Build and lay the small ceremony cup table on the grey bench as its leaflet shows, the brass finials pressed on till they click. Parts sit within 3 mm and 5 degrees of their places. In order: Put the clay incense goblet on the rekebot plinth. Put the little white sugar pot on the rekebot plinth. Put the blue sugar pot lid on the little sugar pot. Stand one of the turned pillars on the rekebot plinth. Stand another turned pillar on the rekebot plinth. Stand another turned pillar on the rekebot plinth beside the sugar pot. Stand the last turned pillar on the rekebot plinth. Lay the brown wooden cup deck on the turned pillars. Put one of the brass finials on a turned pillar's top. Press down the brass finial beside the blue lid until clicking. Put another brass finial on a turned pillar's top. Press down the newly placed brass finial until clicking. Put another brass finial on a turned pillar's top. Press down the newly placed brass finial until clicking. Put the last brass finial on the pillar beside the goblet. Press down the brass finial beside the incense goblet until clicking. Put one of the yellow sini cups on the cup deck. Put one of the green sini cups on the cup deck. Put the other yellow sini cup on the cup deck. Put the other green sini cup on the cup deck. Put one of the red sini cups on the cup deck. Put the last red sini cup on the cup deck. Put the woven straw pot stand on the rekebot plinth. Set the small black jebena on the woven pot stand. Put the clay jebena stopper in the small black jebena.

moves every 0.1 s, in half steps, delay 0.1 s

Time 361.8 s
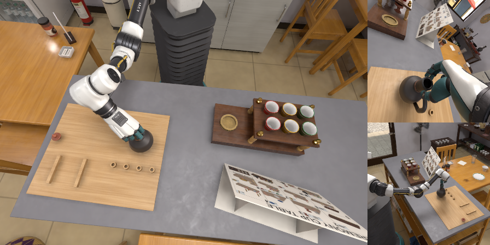C566 R461655308500600500581500442036t515518625i524569626m506570625r490540566l479539560e450633394

Rt500501499m500498500
Rt501513498i499491498m500495498r500500499l500500499
Rt502524494i498484496m500489495r500500497l501500497
Ri498486497
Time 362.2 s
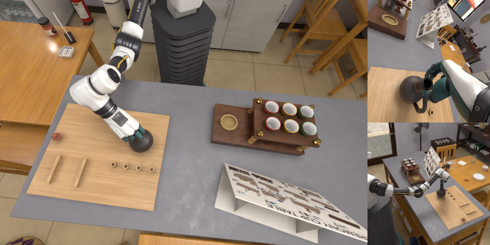C566 R461655308500600500581500442033t515520624i524568625m506568625r490540565l479539558e450633394

Rr500500497l501501497
R501494504r500500497l501501497
R509482505
R520468509r500500497l500500498
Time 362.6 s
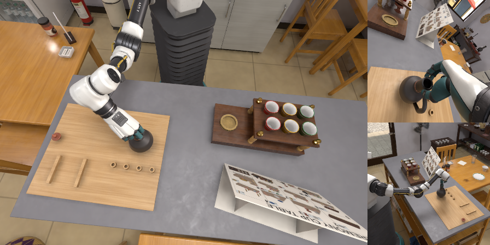C566 R461655308500600500581500442032t515521624i524568626m506568625r490540561l479540555e450633394

R551460515t502525493i498486496m500489496l500500498
R583462523t503528492i498484496m500488496r500501497l500500498
R608468529t503531491i498483495m499487495l500501498
R615468531t503532490i497482495m499486495r500501498
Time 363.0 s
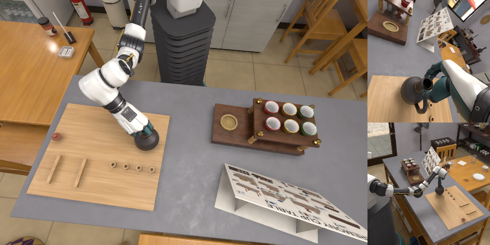C566 R474649311500600500581500442032t515521624i524568626m506568625r490541558l479540552e456636394

R613472532i497482494r500501498l500501499
R612472530m500486494l500501499
R612472530
R613472529r499502499
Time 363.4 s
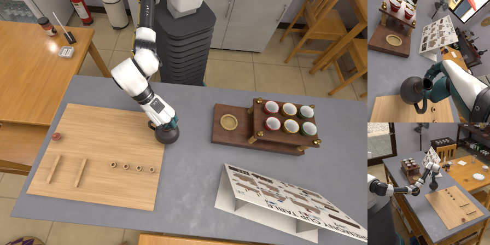C566 R496645316500600500581500442032t515521625i524568626m506567625r490542556l478541551e470640395

R613474529500502500500
R613476529
R615476531
R612476530
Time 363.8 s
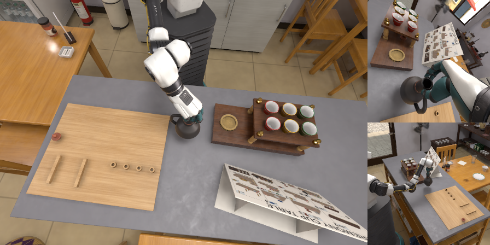C566 R518641322500600500581500441032t515521625i524568626m506567625r490543556l478542551e487640397

R613478532
R612478530
R613480529
R615480531
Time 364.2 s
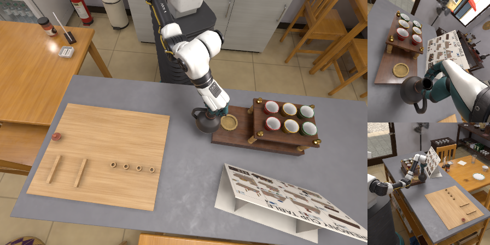C566 R540639327500600500581500441032t515521625i524568626m506567625r490543556l478542551e504636401

R612480530
R606482530
R579494521
R547510514
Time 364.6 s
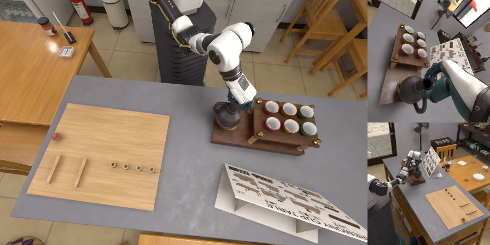C566 R560636332500600500581500441032t515521625i524568626m506567625r490543556l478542551e516630406

R516516507
hold
hold
hold
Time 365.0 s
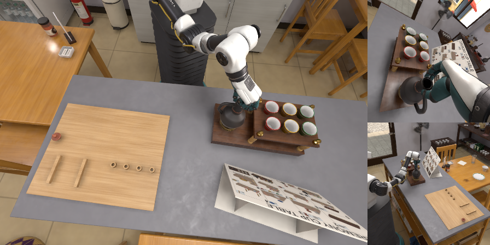C566 R562639332500600500581500441032t515521625i524567626m506567625r490543556l478542551e517632407

hold
R505502506500502500500
R505512506
R505518506
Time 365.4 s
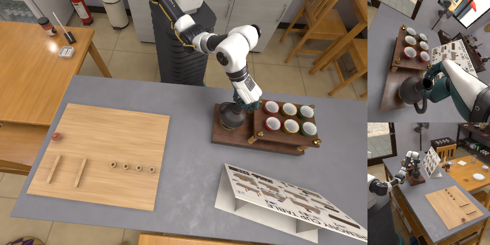C566 R563641333500600500580500441032t515521625i524567626m506567625r490543556l478542551e518633408

R502516506
R501514504
R501512502
R501506502
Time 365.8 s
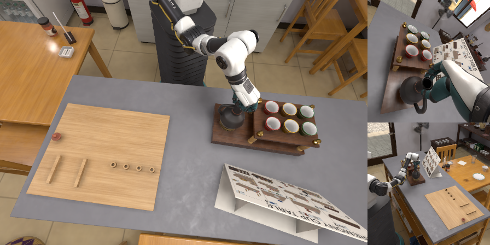C566 R563645333500600500580500441032t515521625i524567626m506567625r490543556l478542551e517635409

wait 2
R500498503t503525493i498487496m500490496
Rt501509499i499495499m500496499
Rt500499500i500501500m500501500
Rt500497500i500503500m500503500
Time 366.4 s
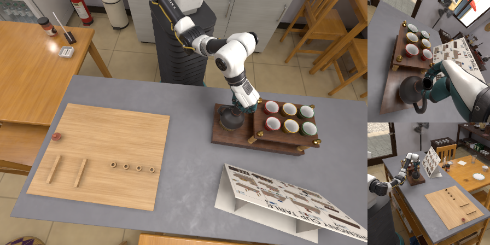C566 R563645333500600500580500440034t515519625i524568626m506568625r490543556l478542551e517635409

Rt500496500i500505500m500505500
Rt500492499i500511499m500511499r500498504l500499504
Rt500495500i500509500m500510500r500499503l500499503
Rt500499500i500505500m500505500r500498506l501498505
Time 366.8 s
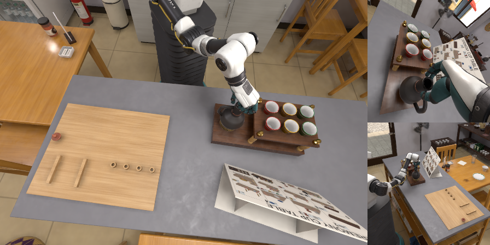C566 R563645333500600500580500440051t514513624i524579625m506579625r490542559l478541553e517635409

R501492504l500500503
R500474503i500499500r500500504l500501503
R494456502500502500500r500500502l500500502
R468452495500510500500r500500502
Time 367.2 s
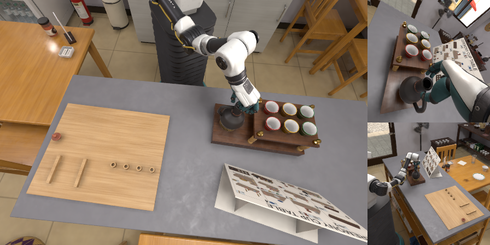C566 R562641332500600500580500440050t514514625i524579626m506579625r490541564l478540557e517633408

R440462489500516500500r500500502
R408480482500524500500r500500502l501500501
R392492477500528500500l501500501
R385502475500530500500r500499501
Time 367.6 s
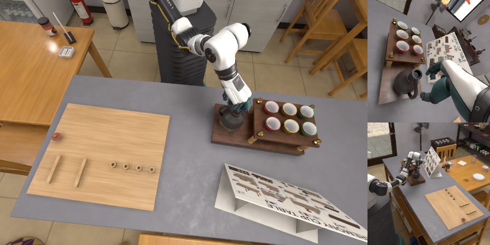C566 R547637329501600500571500429050t514514625i524579626m506579625r490541565l478540559e511636405

R386506476500530500500l500499501
R389510477500530503500
R394512480500528503500
R415508484500522500500
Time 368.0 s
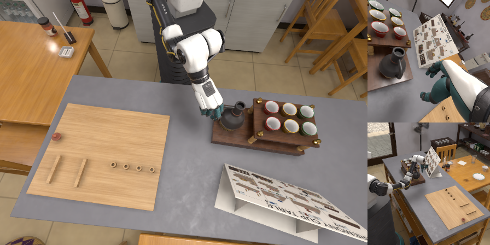C566 R525640324500600500555500416050t514514625i524579626m506579625r490540566l478539559e498642401

R440506489500516500500
R468502495500510500500l501500500
hold
hold
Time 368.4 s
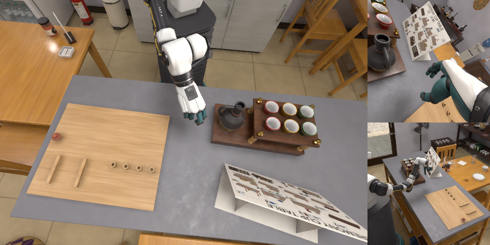C566 R516641322501600500548500412050t514514625i524579626m506579625r490540566l479539559e493645401

hold
hold
B500499500
B502491499
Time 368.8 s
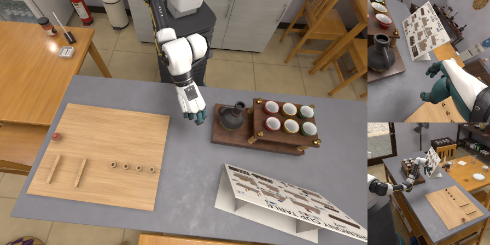C566 R516641322500600500548500412050t514514625i524579626m506579625r490540566l479539559e492644400

B505477497
B508465495
B508462494
B507468495
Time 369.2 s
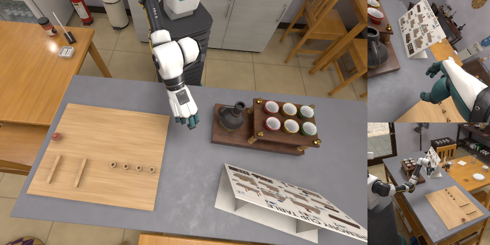C566 R502642312501600500547500412050t514514625i524579626m506579625r490540566l479539559e481644393

B504482498
hold
hold
hold
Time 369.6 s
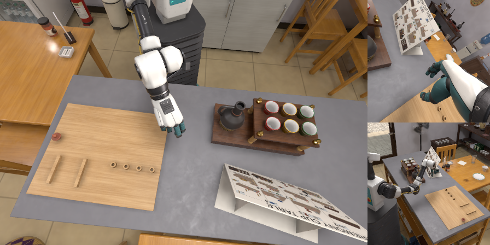C566 R501641312500600500547500412050t514514625i524579626m506579625r490540566l479539559e479645391

hold
hold
hold
hold
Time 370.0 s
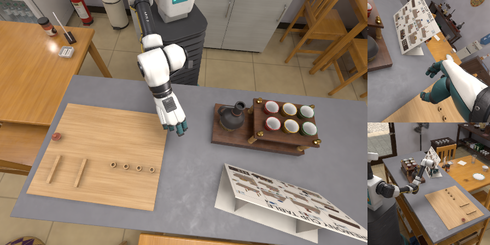C566 R500641311501600500547500412050t514514625i524579626m506579625r490540566l479539559e477644390

hold
hold
hold
R477500503500506500500t501504500i500496500m500497500
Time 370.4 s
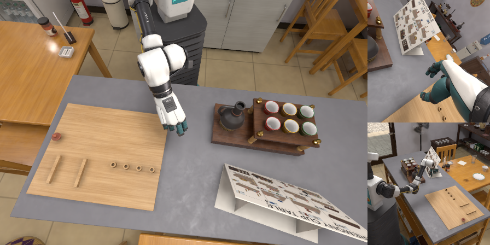C566 R501641311500600500547500412050t514514625i524579626m506579625r490540566l479539559e478644390

R450506505500512500500t501505500i500495500m500495500
R420512506500520500500t500505500i500494500
R400516506500526500500t500505500i500494500m500495500
R387516506500530500500t500505500m500496500
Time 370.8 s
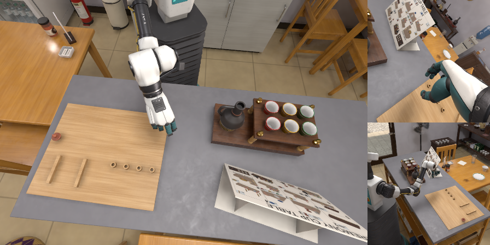C566 R484644312501600500533500406037t515521625i524571626m506573625r490540566l479539559e468649391

R385516508500530500500t500501500i500498500m501500500
R385516508500530500500t500507498i499496499m500497499r500500499l500500499
R387518506500530500500t500501500i500499500m501500500r501500500l500500501
R385518508500530500500t500505499i500498499m500497500r500500499l500500499
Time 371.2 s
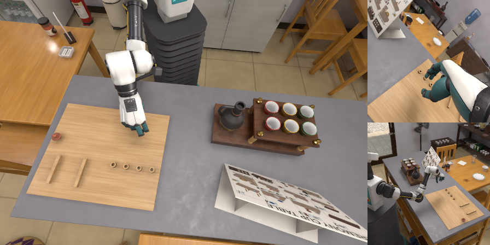C566 R464648312501600500516500401029t515525624i523568625m506571625r490540566l479539559e448654393

R387518506501530502500t501508498i500496499m500496499r500500497l501501498
R384520506501530502500t500499500i500502500m500499500r500500501l501500500
R384522506500530500500i500503501r500500501l500500501
R385522508500530500500
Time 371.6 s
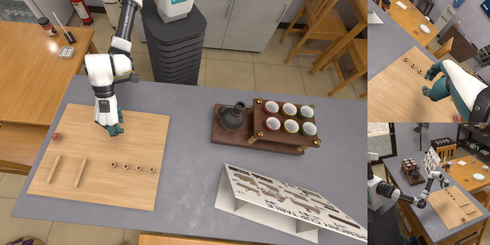C566 R439653313501600500493500400029t515525624i524569625m507570625r490540566l479539559e426653399

R388522508500530500500
R389524505498530501500
R389526505498530501500
R387528506500530500500
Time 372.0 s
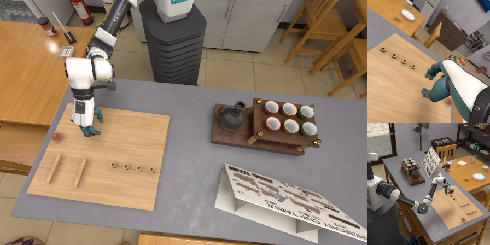C566 R419658314500600500476500403031t515524624i524570626m507570625r490540566l479539559e406646407

R388528508500530500500
R387530506500530500500
R387530506498530501500
R390532507500530500500
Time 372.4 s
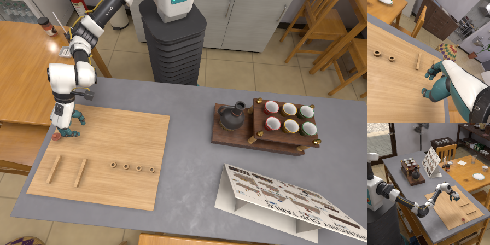C566 R397664314501600500457500410031t515524624i524570626m507570625r490540566l479539559e393636415

R390532507500530500500
R390532507500528500500
R389532505500528503500
R393532507500528503500
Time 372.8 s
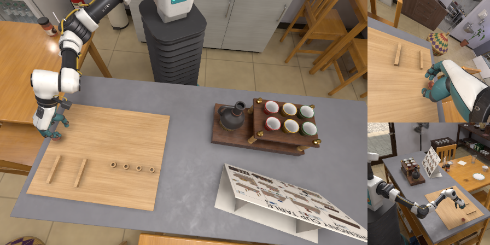C566 R375671315501600500440500420031t515524624i524570626m507570625r490540566l479539559e390633417

R403532507498528501500
R428532507498520501500
R461532506501510502500
R488522504501504502500
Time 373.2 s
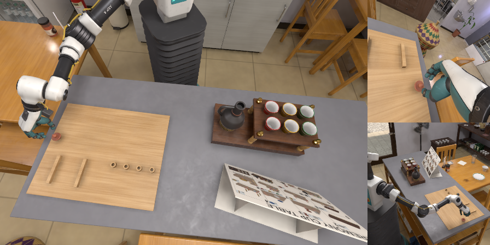C566 R359678316501600500430501429031t515524624i524570626m507570625r490540566l479539559e395637413

hold
hold
hold
hold
R503510503
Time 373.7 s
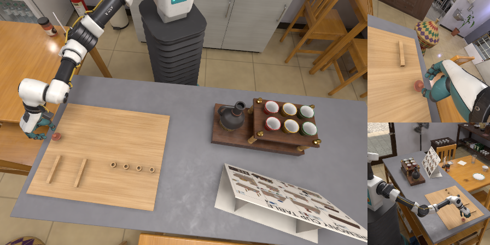C566 R359680316500600500429500430031t515524624i524570626m507570625r490540566l479539559e396638413

R501522502
R501534502
R503534503
R503530503
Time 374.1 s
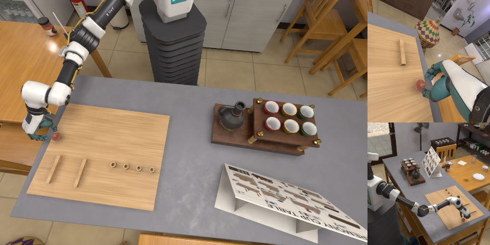C566 R359685315501600500429501430031t515524624i524570626m507570625r490540566l479539559e398641412

R503522503
R503510503
hold
hold
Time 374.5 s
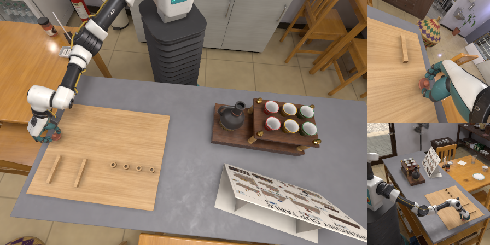C566 R359689315500600500429500429031t515524624i524570626m507570625r490540566l479539559e400643411

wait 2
Rt500504501i500494500m500496501
hold
Rt500505500i500494500m500495500
Rt500506500i500494500m500494500
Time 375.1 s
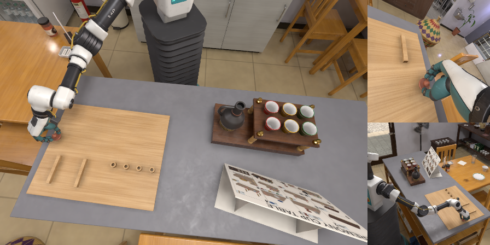C566 R359689315500600500429500430023t515527625i524565626m507566626r490540566l479539559e400643411

Rt500506500i500494500m500494500
Rt500505500i500494500m500494500
Rt500500499i500499500m500494500
Rt500505499i499497499m500498499
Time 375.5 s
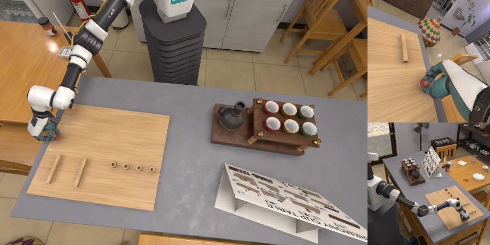C566 R359689315500600500429500430014t515531625i524560626m507560626r490540566l479539559e400643411

Rt501512497i499495498m499497498r500500498l500500498
Rt501514496i499494498m499497497r500500497l501500497
Rr500500497
Ri499493498m500494498r500500497l501501497
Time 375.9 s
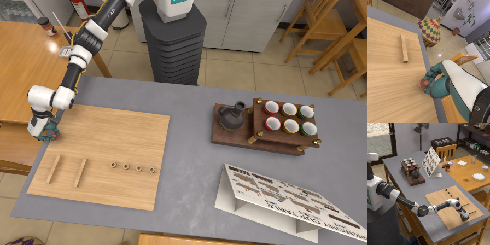C566 R359689315500600500429500430012t515533624i524559626m506560625r490540563l479539557e400643411

R505492503r500500497
R514480502500496500500t502512497r500500497l500500498
R527464496500492500500r500500497l500500498
R557452488498482501500l500501498
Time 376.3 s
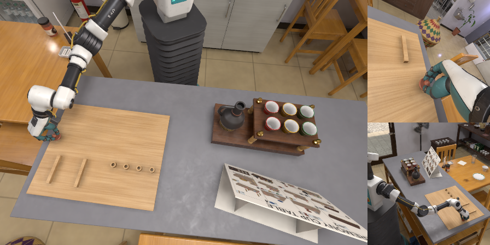C566 R360688315500600500430500428011t515533624i524559626m506560626r490540560l479540554e399642412

R583450479500474500500r500501498l500501498
R601452475500468500500i498493497r500501498l500501498
R607452473500468500500t502513496i498492497m500494497
R607452473500468500500
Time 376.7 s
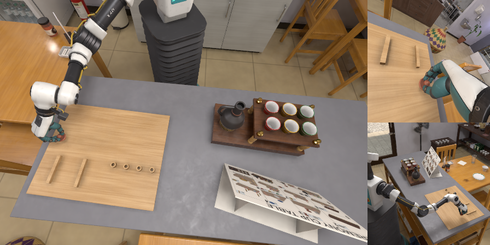C566 R376679310500600500444500417011t515533625i524559626m506560626r490541557l478541552e400643411

R608452472499466498500t502514496m500493497r499501499l500501499
R607452470499466498500t502515495
R607452470500466500500r500502499
R605452471500468500500
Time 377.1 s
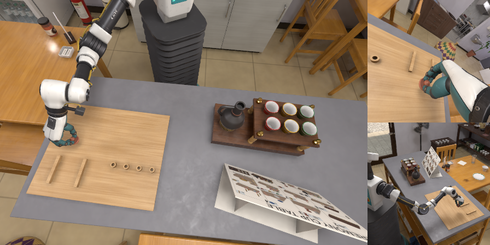C566 R397670304500600500463500407011t515533625i524559626m507560625r490542556l478542551e410646404

R607452473500466500500
R607452473500466500500
R608452475500466500500
R607454480500466500500
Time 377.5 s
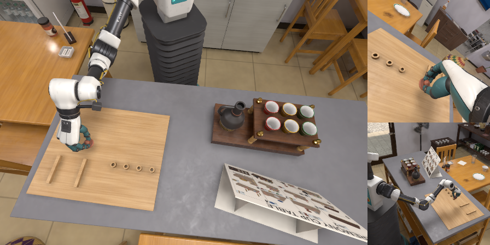C566 R417662298500600500485500401011t515533624i524559626m507560625r490543556l478542550e424646395

R610456483499466498500
R611456488499466498500
R612456492500466500500
R611458498500464500500
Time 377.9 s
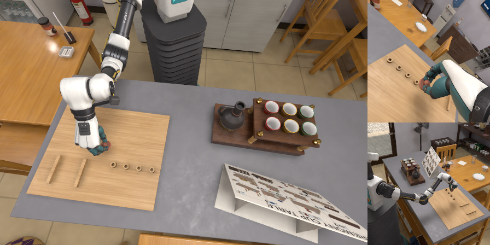C566 R439654295500600500508500400011t515533624i524559626m507560625r490543556l478542550e439643388

R614460501500464500500
R613464506500464500500t503514495m499493497
R616464510500464500500
R613466516499464498500
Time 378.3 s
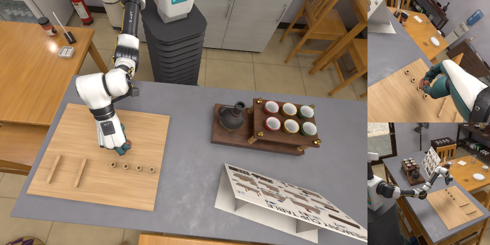C566 R463646295500600500535500406011t515533624i524559626m506559625r490543556l478542550e452639384

R614466521499464498500
R613468525500464500500
R613472529500464500500
R612474533500464500500
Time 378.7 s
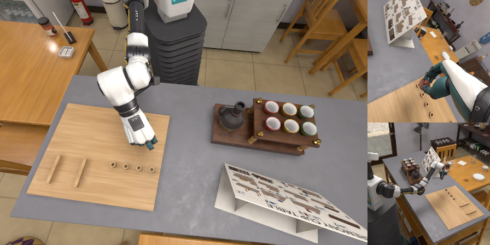C566 R483641298500600500554500416011t515533624i524559626m506559625r490543556l478542550e465636384

R611476539500464500500t502516495i498491497
R609476543500464500500
R609480546500464500500
R607480550499466498500
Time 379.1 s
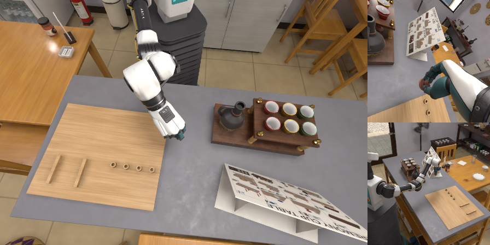C566 R507637306500600500575500434011t515533624i524559626m506559625r490543556l478542550e478633385

R607482553502466499500
R607482553502466499500
R608482554500464500500
R608484554499466498500
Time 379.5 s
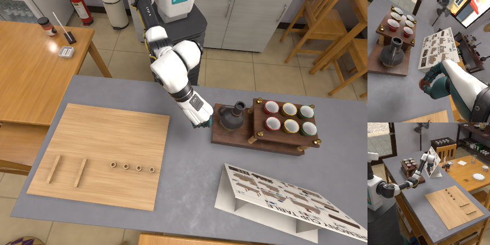C566 R528635316500600500588500453011t515533624i524559626m506559625r490543556l478542550e490630388

R607482553500466500500
R607482553500466500500
R605482554500466500500
R602484554499466498500
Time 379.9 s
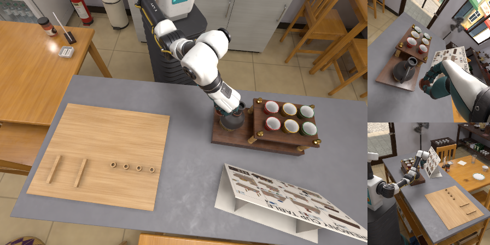C566 R549632326500600500597500475011t515533624i524559626m506559625r490543556l478542550e501623393

R595486547499468498500
R569502534500478500500
R538516521500488500500
R513516510
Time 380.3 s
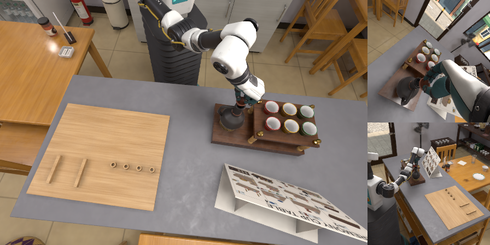C566 R562632332500600500599500490011t515533624i524559626m506559625r490543556l478542550e507617396

R504506505
hold
hold
hold
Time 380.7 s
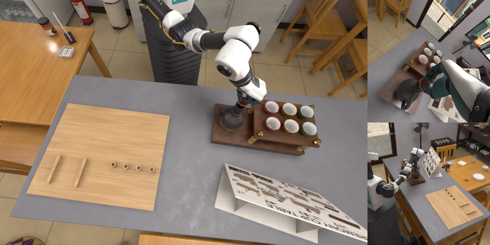C566 R563634333500600500600500491011t515533624i524559626m506559625r490543556l478542550e507618396

R500506503
R498514501
R498520501
R500518500
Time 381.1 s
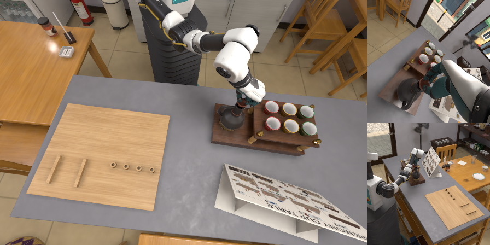C566 R563636332500600500600500491011t515533624i524559626m506559625r490543556l478542550e507620396

R501518502
R501516504
R501510504
hold
